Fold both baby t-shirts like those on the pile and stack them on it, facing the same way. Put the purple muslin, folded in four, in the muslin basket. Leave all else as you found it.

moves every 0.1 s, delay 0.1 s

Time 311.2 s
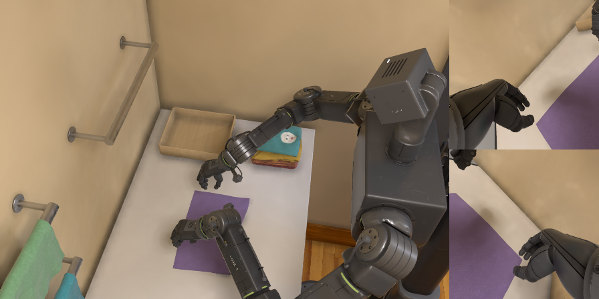C548 R491809482501600500400501509020t512523605i518556605m503556606r490556602l476558591e573762529 L477804430491600503595509469017t512475604i517445605m503445606r490444602l477443592e541778357

R479510503500502501500 L487525507499497497500
R481513503 L488525506499497497500
R483515503500502501500 L489523506499497497500
R485516501 L490522506499497497500
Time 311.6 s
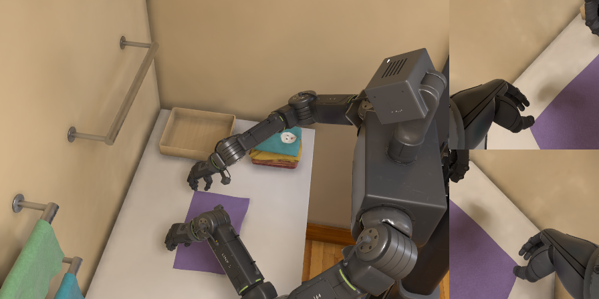C548 R484814483500600500401500511020t512523605i518556605m503556606r490556602l476558591e569764525 L473814432496600501596504472018t512476604i517445605m503445606r490444602l477443592e540778363

R487518502 L491520504499497498500
R489518501501501500500 L492518504499498498500
R491516501 L493516502500498498500
R494514500 L495513502500498498500
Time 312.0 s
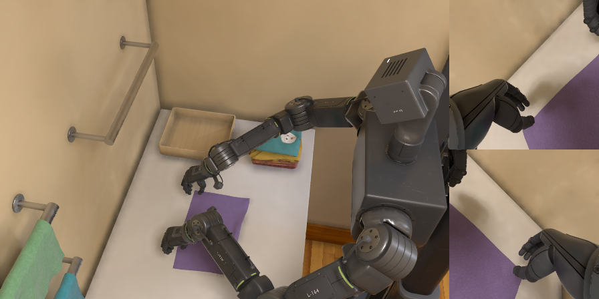C548 R479820484500600500401500512020t512523605i518556605m503556606r490556602l476558591e567766521 L469821434499600500597501475018t512476604i517445605m503445606r490444602l477443592e539778368

R497509500500501501500 L497508501
hold
hold
hold
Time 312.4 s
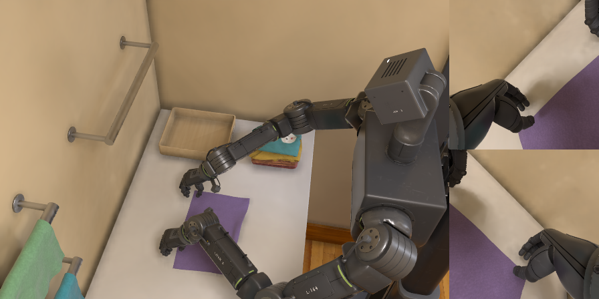C548 R478823484500600500401500513020t512523605i518556605m503556606r490556602l476558591e566767520 L468823434500600500597500476018t512476604i517445605m503445606r490444602l477443592e539778370

R500501500 L501502499
R500504500 L500505499
R500507499 L500507500
R500508499 L500508500
R500508499 L501509500
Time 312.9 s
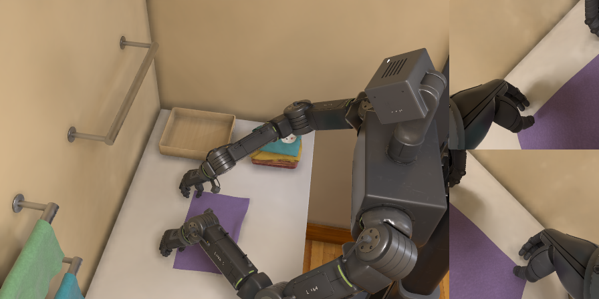C548 R478825484500600500401500513020t512523605i518556605m503556606r490556602l476558591e566768519 L468825434500600500597500476018t512476604i517445605m503445606r490444602l477443592e539778370

R500508499 L501509499500500501500
R500508499500500500500 L501508499
R500507500 L500507500
R501504500
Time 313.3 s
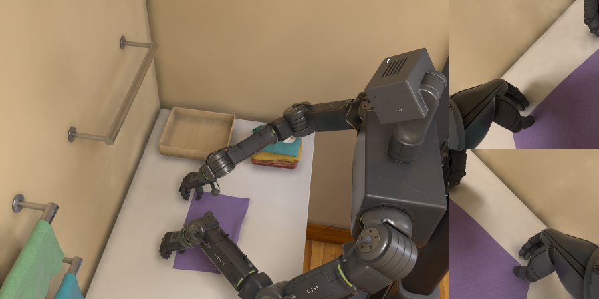C548 R478828484500600500401500513020t512523605i518556605m503556606r490556602l476558591e566769518 L468828434500600500597500476018t512476604i517445605m503445606r490444602l477443592e540779371

hold
hold
hold
Rt500503500i500497500m500497500r500497500l500497500 Lt501498501i500503500m500504500r500503500l500503500
Rt500505500i500494500m500494500r500495500l500495500 L501502499t501496501i500505500m500506500r500505500l500505500
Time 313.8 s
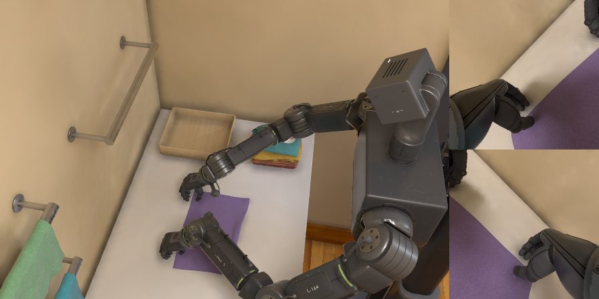C548 R478828484500600500401500513020t512523605i518556606m503556606r490556602l476558591e566769517 L468828435499600500597500476018t512476604i517445605m503446606r490444602l477443592e540779371

R500501500t500505500r500495500 Lt501495500i500506500m500506500r500505500l500505500
Rt500505500i500494500m500494500r500495500l501495500 Lt501493500i500506500m500506500r500505500l500505500
Rt500505500i500494500m500494500r500495500l501495500 Lt501492500i500506500m500506500r500505500l500505500
Rt500505500i500494500m500494500r500495500l500495500 Li500506500m500506500r500505500l500505500
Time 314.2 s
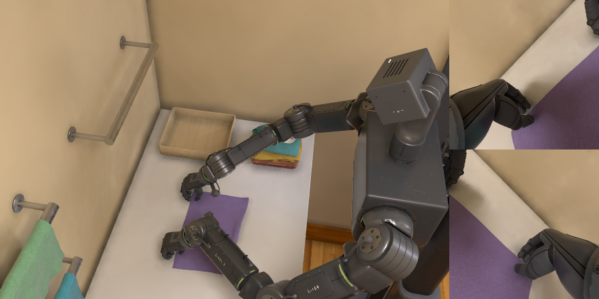C548 R478828484500600500401500513008t512528605i518549606m503549606r490550602l477552592e566769517 L468828435499600500597501476007t512472605i517452606m503453606r490451602l477449592e540779371

Rt500506499i500493499m500494499r500495500l500496500 Lt501492499i500506499m500506499r500505500l500505500
Rt500506500i500493499m500494500r500495500l500496500 Lt501491499i500507498m500506499r500505500l500505500
Rt500507499i500494498m500493499r500495500l500495500 Lt501492499r500505500l500505500
Rt500504499i500498499m500498499r500494500l500494500 Lt501492499i500502500m500501500r500506500l501505500
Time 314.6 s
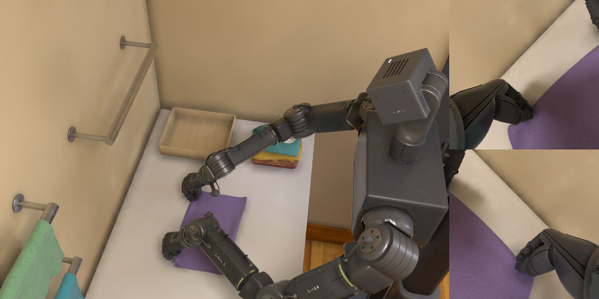C548 R478828484500600500401500513000t512531605i518542606m503542606r489544602l477546592e566769517 L468828435499600500597501476000t512467606i518458605m503460606r489457602l476456592e540779371

Rt502517494i499492497m501495497l500495500 Lt502483494i499507498m501504498
Rt504529487i498487494m501492496 Lt504469486i498515493m501509495
Rt506535480i497482490m501490495 Lt506462479i498520490m501511494
hold
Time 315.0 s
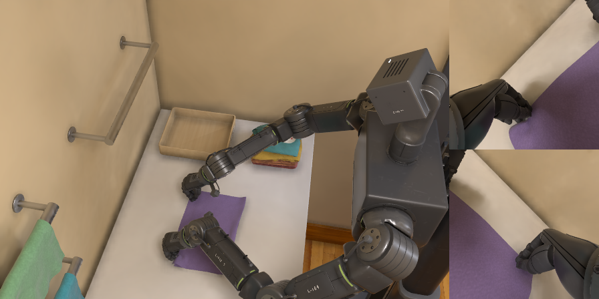C548 R478829484500600500401500513000t511537604i518539604m502539605r489539602l476540592e566769517 L468828434499600500597501476000t512460604i518458606m505462605r489462602l477460592e540779371

Rt506530482
Lt506468481
hold
hold
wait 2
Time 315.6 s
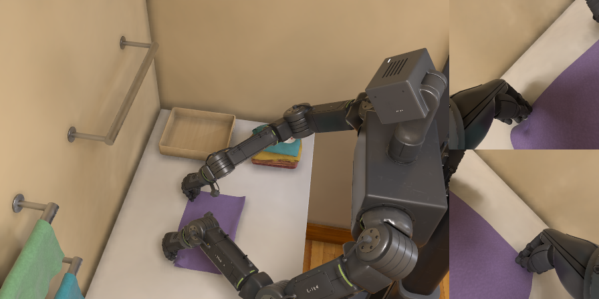C548 R478829484500600500401500513000t512540603i518538604m504539605r489538602l477540592e566769517 L468828435499600500597501476000t511459604i518459605m504462605r489462602l477460592e540779371

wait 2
R502498499 L502499499e497498498
R503495498 L503496499
R504492498 L504493499
R504489498e499494505 L504489498
R505488498500499500500 L505488498500501500500
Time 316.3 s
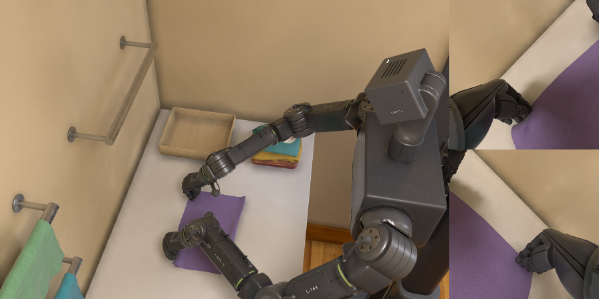C548 R478827484500600500401500513000t512540603i518538604m504540605r489538602l477540592e566768519 L469827435499600500597501476000t511459604i518459605m504462605r489462602l477460592e540779370

R505487498 L505488498500501499500
R504487499t501496501i499503501m499502500r500504500l500502500 L505488499
R504488499t500495501i500504501m499503500l500504500 L504488500
R503489498500499500500i501503501r500503500 L504490499t501504500i500499500m499497500r500496500l500496500
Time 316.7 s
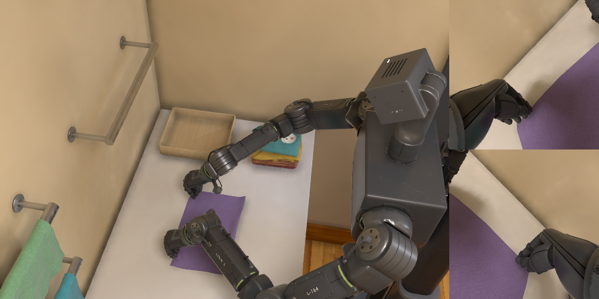C548 R480823484500600500401500513000t511539604i518541605m503541605r489540602l477541592e567766521 L470823434500600500597500476000t511459604i518459605m504462605r489462602l477460592e539778368

R503491498t500502499i501498500m499500500l500502500 L503491499500501500500t500505500m499496501
R503494499 L503494499i501500500m499496501
R502497499 Lt500501499i500503499m499497501
Rt500500499i499500500 Lt500498499i500504499m499498501
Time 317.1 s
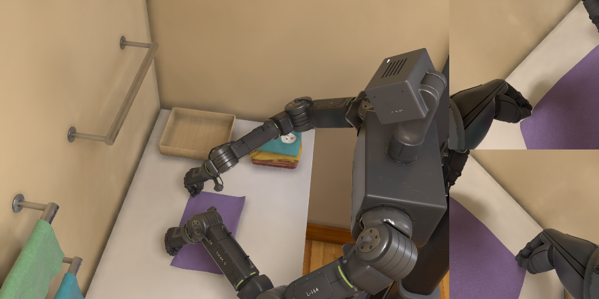C548 R480820483500600500401500512000t511538603i519541605m502542605r489542602l477544592e567766522 L471820434500600500597500475000t512462604i519456606m503460605r489458602l477456592e539778367

Lt500497499
hold
Rt501502499i500499499 Lt500498499
Lt500500499i500501500
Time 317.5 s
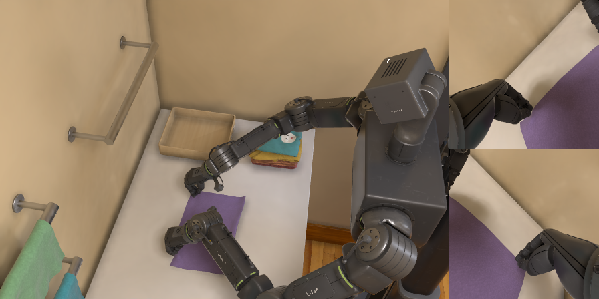C548 R480820483500600500401500512000t511537603i519542605m502541605r489542602l477544592e567766522 L471820434500600500597500475000t512462603i519457606m502459605r489458602l477456592e539778367

hold
Rm501500500 Li499502499
Rt500502499 Lt500498499
Lt500497499m501500500
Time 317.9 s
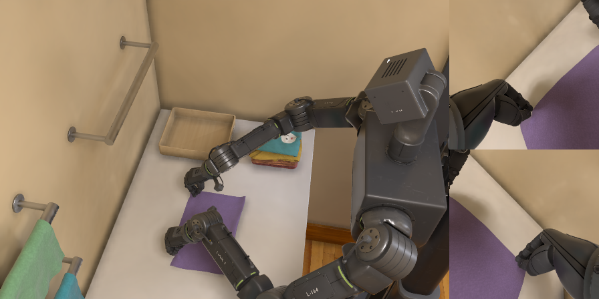C548 R480820483500600500401500512000t511537603i519540605m503541605r489542602l477544592e567766522 L471820434500600500597500475000t511464603i519459605m502459605r489458602l477456592e539778367

Ri501501500 Lm500501500
Rt500499500i501504501m500502500r500502500l500502500 L501500501t501500500i501497501m500498500r500497500l499498500
R500500500500501500500t500492501i501510502m499508501r500507500l500506501 L501501502501499500500t500507501i502491502m499492501r500493500l500495500
R500502500t499486501i501512502m499513501r500513501l500509500 L500501504t500514500i501485501m499487501r500490500l499489500
R500503501500501500500t500487501i501515502m500511500r500510500l500510500 L500502505m500490500r500493499l500492500
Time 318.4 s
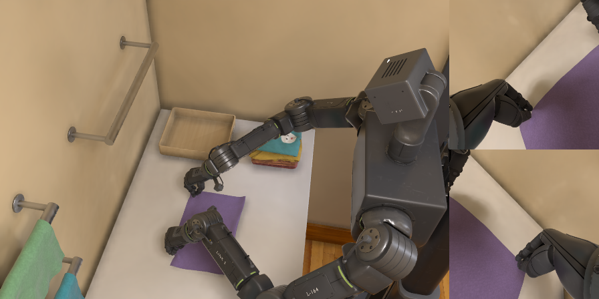C548 R480821483500600500401500512004t511530603i519545606m502549606r489549603l477549592e567766521 L471821435500600500597500475005t511470604i520452607m502451606r489452602l477451592e539778368

R500504500500501500500i501512501m501507500r500507500l500508500 L501503506500498500500t501508500m501493499r500492500l500494500
R500505500500502500500t501497500i500505498 L501505506i499496499r500495500l501496500
R500506500i499504498m500501500 L501506505500498500500t501501501
R500507500i499503498 L501506503i499500500l500498500
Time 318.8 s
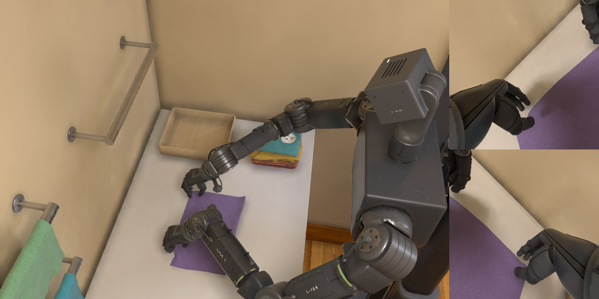C548 R480823484500600500401500514019t511522604i519553606m503556606r489556603l477557592e567767521 L471823437501600500597500477021t512478604i519444606m503445605r489445602l477444592e539778371

R500507500500501500500 L501507502t501499501i499501500
R500508500t501500501i499501500 L501508501
R500509500t501501501 L501509501
R500510500i499499499 L501510501
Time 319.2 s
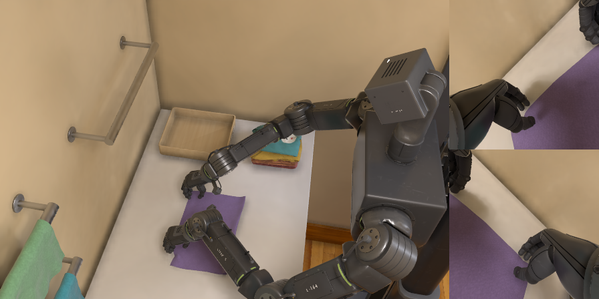C548 R480826484501600500401501515021t512522604i518556606m503555606r489556603l477557592e567768519 L471826438501600500598499478020t513477605i518445606m503445605r489444602l477443592e540779372

R500509499t501501500 L501509500
R501509499 L501508499
R501506499 L501505499
hold
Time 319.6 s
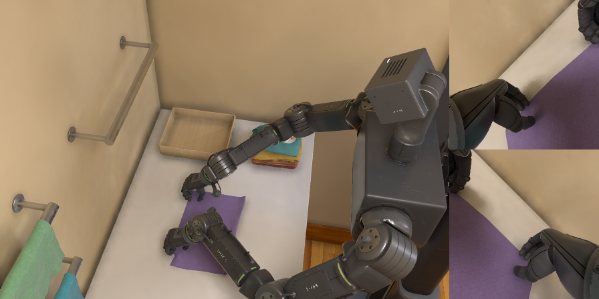C548 R479828484500600500401500515019t512523604i518555605m503555605r489556603l477557592e567769518 L471828438500600500598500478019t513477605i518445606m503445605r489444602l477443592e540779373

Rm501500500
hold
L500502500500499500500i500500499
hold
hold
